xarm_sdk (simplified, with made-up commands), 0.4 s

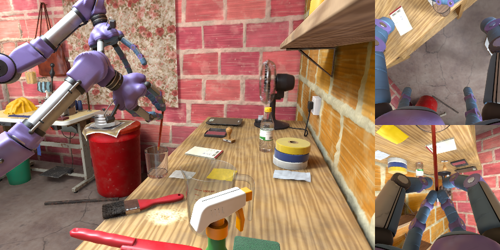R 792 -218 244, 81 5 -58, 39 70 60, 19, tips 0 -27 179, 27 0 179, -2 12 181, -14 2 181. L 747 -14 375, 17 -26 -95, -75 -66 4, 195, tips 0 110 179, 110 0 179, 0 -110 179, -110 0 179. Camera 318 -982 419, 60 76 -25, 78 -63 -2
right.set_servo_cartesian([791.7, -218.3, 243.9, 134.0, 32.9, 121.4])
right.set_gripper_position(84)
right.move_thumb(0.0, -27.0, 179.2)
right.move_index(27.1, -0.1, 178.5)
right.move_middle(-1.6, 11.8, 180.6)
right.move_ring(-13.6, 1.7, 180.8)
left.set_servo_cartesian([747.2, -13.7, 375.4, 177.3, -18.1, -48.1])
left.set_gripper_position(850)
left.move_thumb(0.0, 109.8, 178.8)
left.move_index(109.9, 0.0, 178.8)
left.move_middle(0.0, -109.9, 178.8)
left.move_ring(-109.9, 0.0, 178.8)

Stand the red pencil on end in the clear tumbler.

right.set_servo_cartesian([797.6, -217.2, 187.3, 134.0, 32.3, 121.5])
right.set_gripper_position(18)
right.move_thumb(0.0, -27.1, 179.2)
right.move_index(26.9, -0.2, 178.5)
right.move_middle(-5.4, 7.5, 177.9)
right.move_ring(-8.3, 5.2, 177.9)
left.set_servo_cartesian([747.3, -13.9, 375.4, 177.3, -18.1, -48.1])
